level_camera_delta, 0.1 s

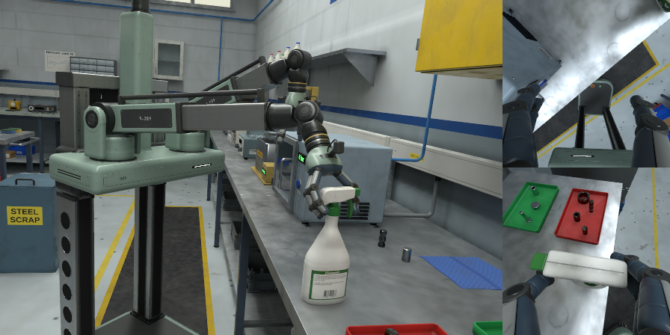R 208 235 803, 26 78 -57, -91 -1 -42, 71, tips 0 -45 146, 12 43 146, -12 42 147. L 142 132 1214, 0 100 0, -59 0 -81, 126, tips 0 75 145, 12 -74 147, -12 -74 147. Camera 457, 1 19 98, 100 -7 0

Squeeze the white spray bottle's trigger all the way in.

R497501500500500504503t500491500i500501501m500488500 L500500500
